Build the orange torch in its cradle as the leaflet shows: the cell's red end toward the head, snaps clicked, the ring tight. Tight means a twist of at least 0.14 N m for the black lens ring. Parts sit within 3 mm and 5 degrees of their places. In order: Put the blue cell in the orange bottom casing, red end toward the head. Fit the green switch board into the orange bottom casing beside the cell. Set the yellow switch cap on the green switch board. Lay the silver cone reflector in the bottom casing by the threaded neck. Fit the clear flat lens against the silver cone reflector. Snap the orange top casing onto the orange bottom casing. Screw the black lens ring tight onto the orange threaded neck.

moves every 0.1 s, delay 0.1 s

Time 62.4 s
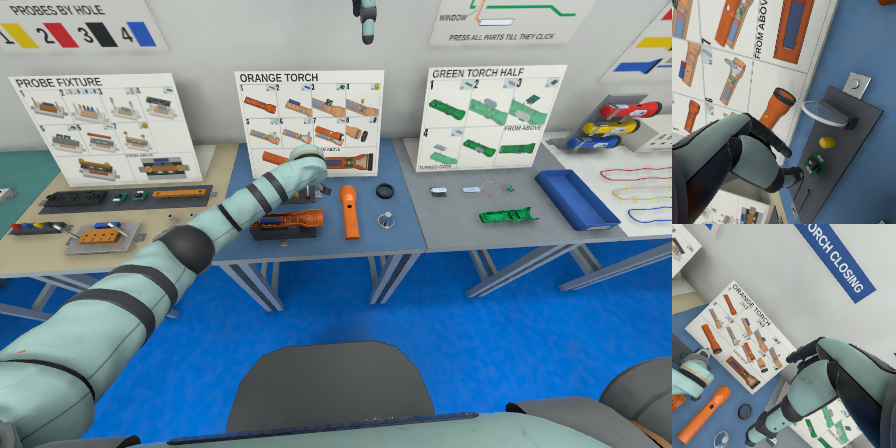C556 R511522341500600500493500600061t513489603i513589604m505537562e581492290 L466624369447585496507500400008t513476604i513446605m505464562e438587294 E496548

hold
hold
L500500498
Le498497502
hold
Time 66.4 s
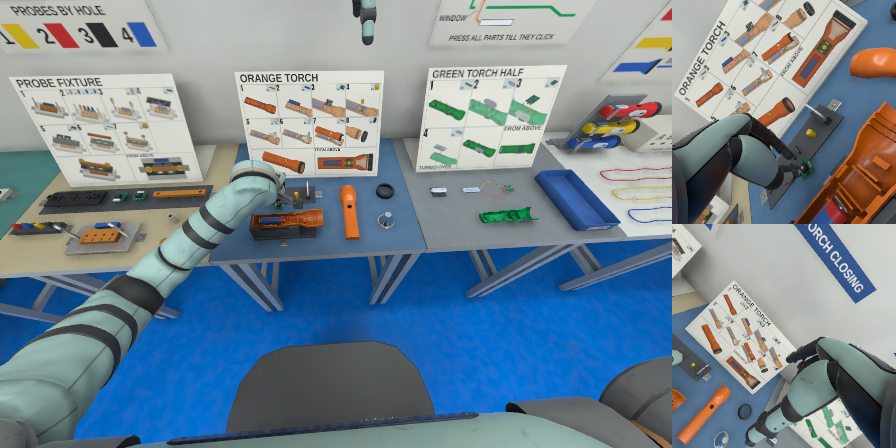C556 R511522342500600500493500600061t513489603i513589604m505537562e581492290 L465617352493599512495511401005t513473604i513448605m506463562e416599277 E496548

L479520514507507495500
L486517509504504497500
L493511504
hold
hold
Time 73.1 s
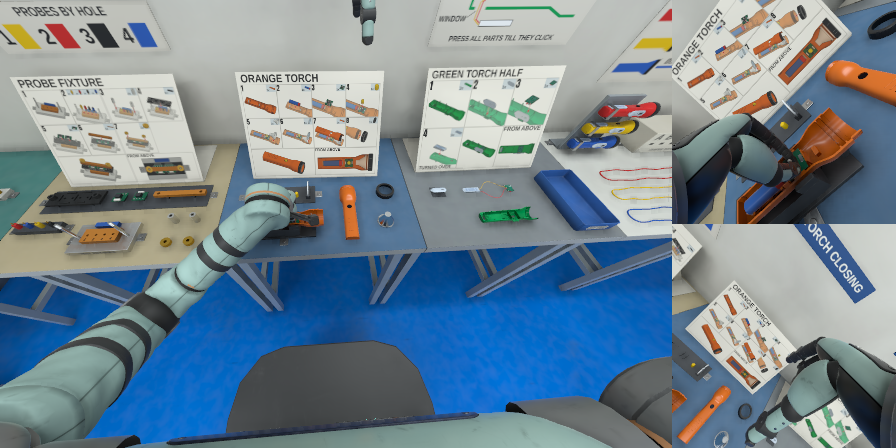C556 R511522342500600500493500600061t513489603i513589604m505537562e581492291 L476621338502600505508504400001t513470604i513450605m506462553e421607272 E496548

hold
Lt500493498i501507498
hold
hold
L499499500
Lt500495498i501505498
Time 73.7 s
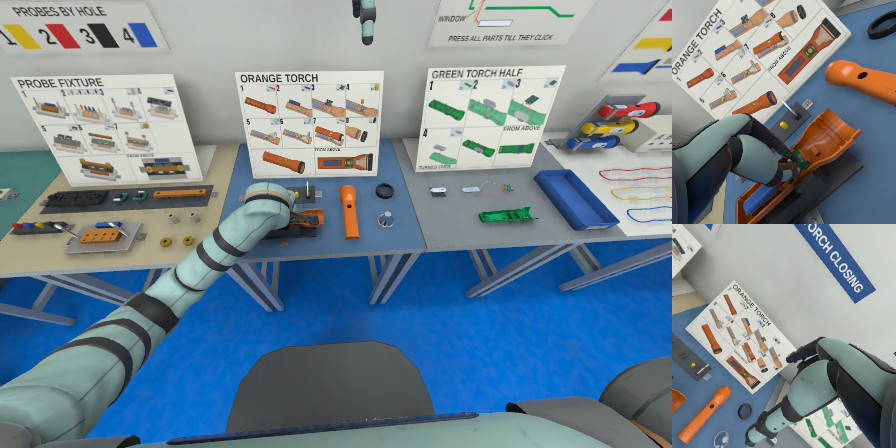C556 R511522342500600500493500600061t513489603i513589604m505537562e581492291 L476621339502600504508504400001t513469604i513450605m506462553e421607272 E496548

L500499499t500498499i500502499
Lt500499500i500499500
Lt500501500i500498500
Lt500502500i500498500
Lt500503500i500498500
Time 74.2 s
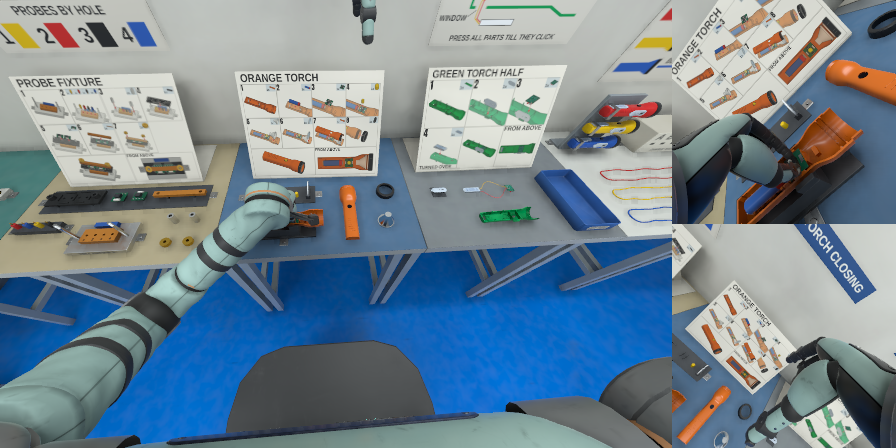C556 R511522342500600500493500600061t513489603i513589604m505537562e581492290 L476621338502600504508504400003t513470604i513448605m506462553e421607272 E496548

Lt500505500i500496500
Lt500506500
Li499496500
Lt500507501i499496501
L500498499i499495501
L500491499t500506502
L499484503t500508501i500495500m500501502
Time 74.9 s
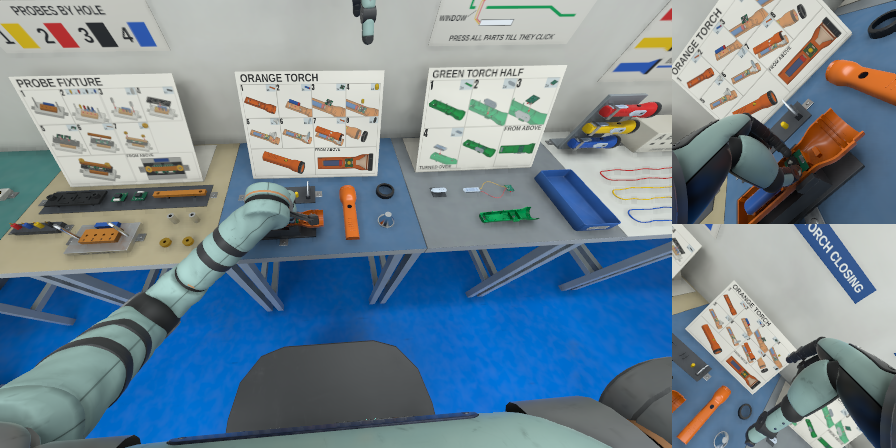C556 R511522342500600500493500600061t513489603i513589604m505537562e581492290 L476621338502600504508504400008t513474603i513445605m506462553e421607272 E496548

L497485518499500501500t500503500i500499500m500500505
L494491534t499500500i500501500m500500505
L492499543498500501500t500498500i500502500m500500505
L491506546498500501500
L491513542
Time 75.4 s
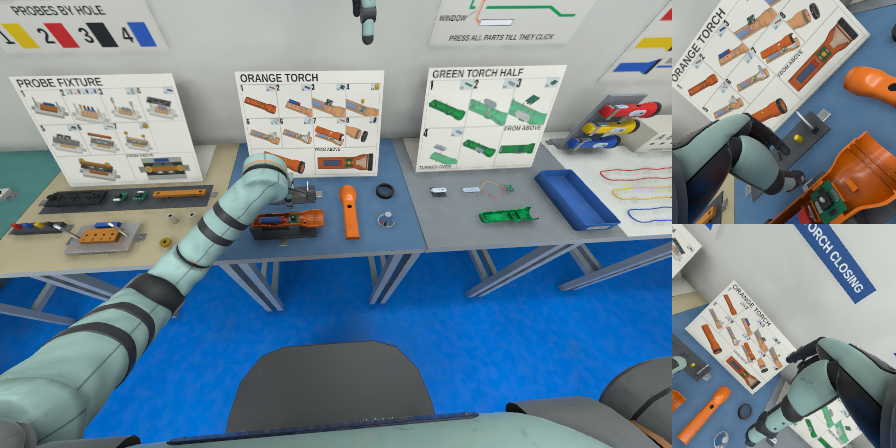C556 R511522342500600500493500600061t513489603i513589604m505537562e581492290 L473616351500600501508501400014t513479605i513442606m506462558e424600280 E496548

L492518535500500501500m499500502
L494516525
L497512515
L499506506m500500501
Lm500500501
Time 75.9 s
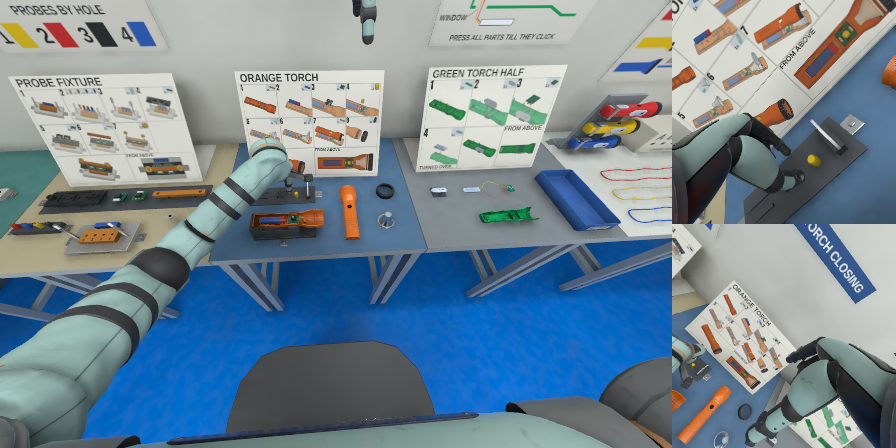C556 R511522341500600500493500600061t513489603i513589604m505537562e581492290 L470625368499600499508499400013t513478605i513443605m505463561e427594287 E496548

hold
Lm500500501
L500499499
L504502499
L507506499501501499500
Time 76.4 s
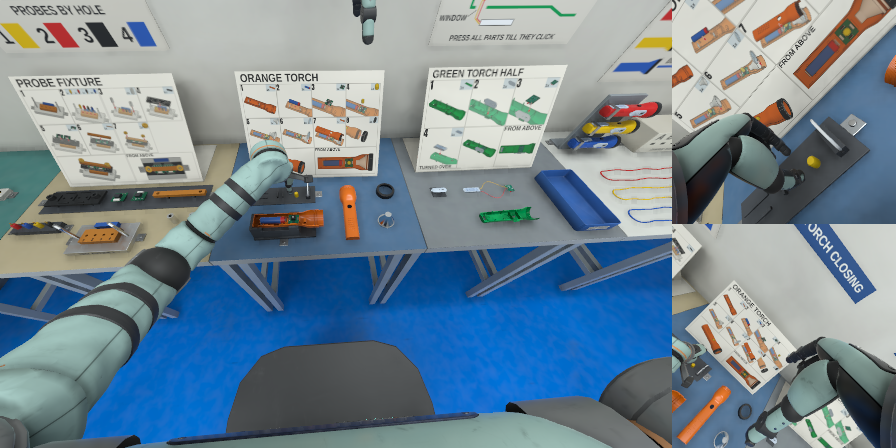C556 R511522341500600500493500600061t513489603i513589604m505537562e581492290 L470626369499600500508500400013t513478605i513443605m505463562e427594287 E496548

L507510499
L505512499
L503510499e502499501
L501507499
L500503499
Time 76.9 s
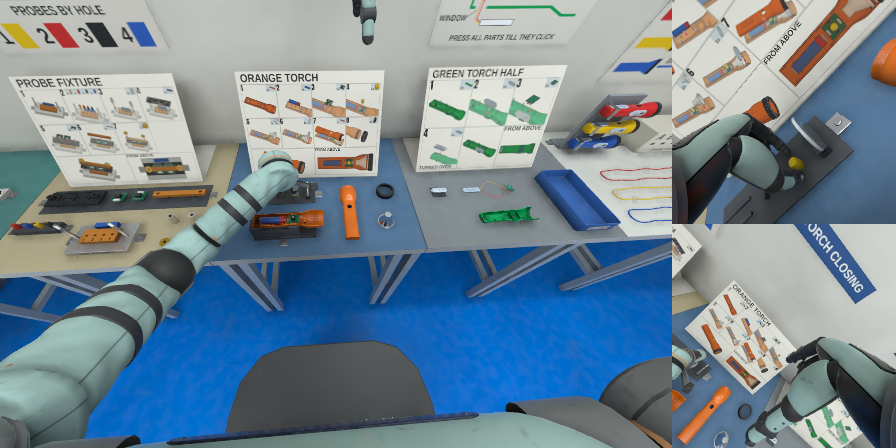C556 R511522341500600500493500600061t513489603i513589604m505537562e581492290 L473632369500600501507501400013t513478605i513443605m505463562e428595286 E496548

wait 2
Lt500497500i500503500
Lt500495500i500505500
Lt500495500i500505500
Lt500495500i501506500
Lt500495500i501506500
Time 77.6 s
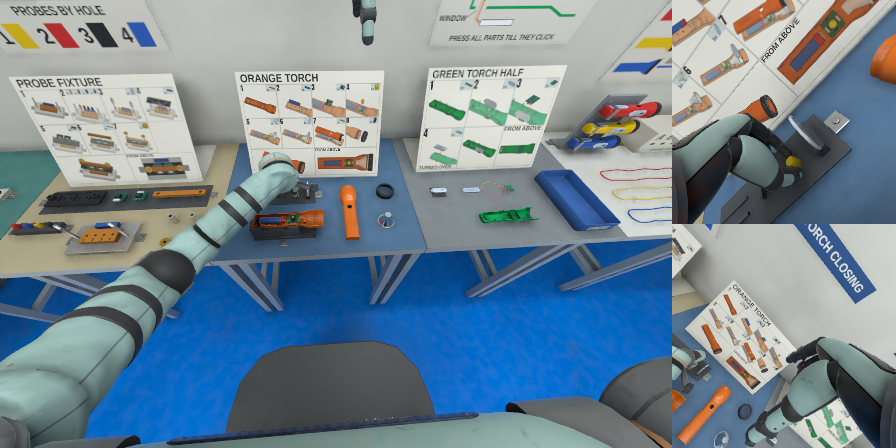C556 R511522341500600500493500600061t513489603i513589604m505537562e581492290 L473633369500600501507501400007t513474605i513447606m505463562e428595286 E496548

Lt500495500i501505500
Lt500498499i500503499
Lt501494497i501507497m500500499
R500500499t500503501i500498501 L500498499t501490496i502510496m500500497
R503507499500500502500t500508501i500492501 L500493499i501509497
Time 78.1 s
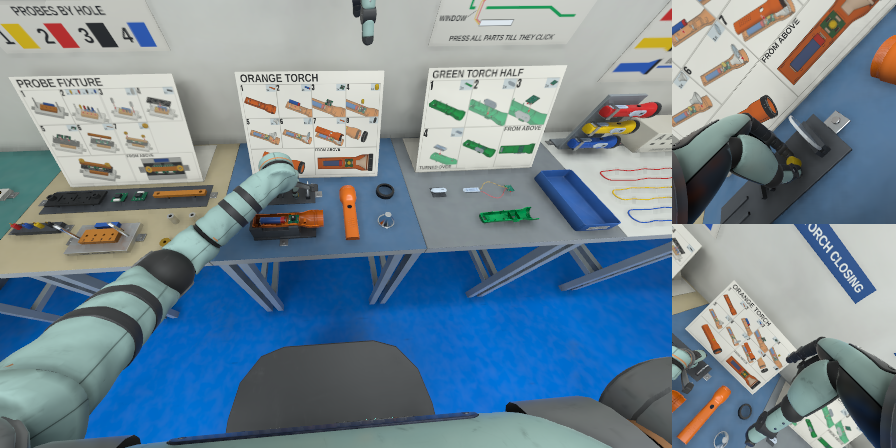C556 R511522341500600500493500600061t513489603i513589604m505537562e581492290 L473633369500600501507501400003t513472605i513450606m505463562e428595286 E496548

R506516499500500505500t500511501i500489501 L500487499m500500497
R510527500500500508500t500512500i500488500 L501479495m500500497
R514537501499500511500t500511500 L501471490
R516543501499500512500t500512500i500492499 L501467482
R517546501499500513500t500514500i500488500 L502467472m500500498
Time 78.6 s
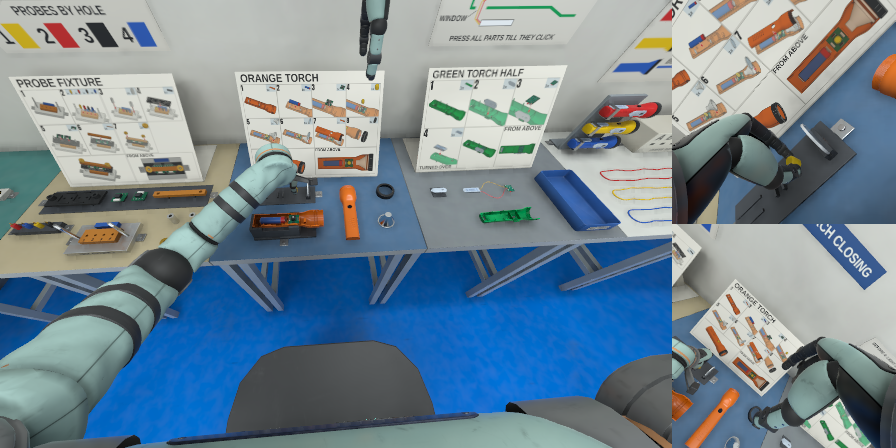C556 R515535342488599499493500600039t513503604i513574605m505537562e592501292 L473624367500600501507501400002t513471604i513451605m505463557e427594287 E496548

R517547500499499513500t500502500i500496500 L502477462e493510490
R516547500499499513500t500504500i500495500m500500499 L503489456e493515484
R515547501499500514500t500499500m501500500 L503497456m500500498e496517482
R516547501499500514500t500503500i500495500m500500501 L502500460
R516548501499500513500t500504500i500495500m500500501 L502500470
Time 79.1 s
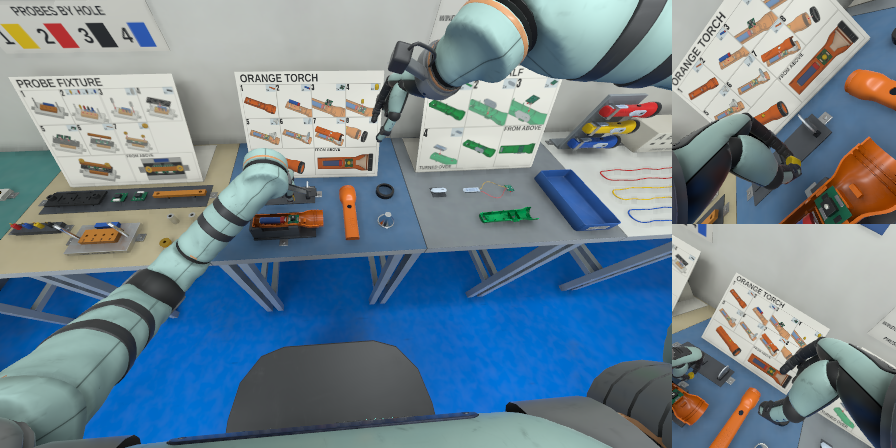C556 R523561343464593498493500600025t513513605i513565605m505537562e609520291 L474615347500600502507502400002t513471604i513451605m505463555e423601279 E496548

R516548501499500513500t500504500 L502500480m500500498
R516548501499500513500t500501500i500499500 L501500490
R516548501499500513500t500505499i500495499m500500498
R516548501499500513500t500501500i500499500m500500499
R516547501499500513500t500505499i500496499m500500499
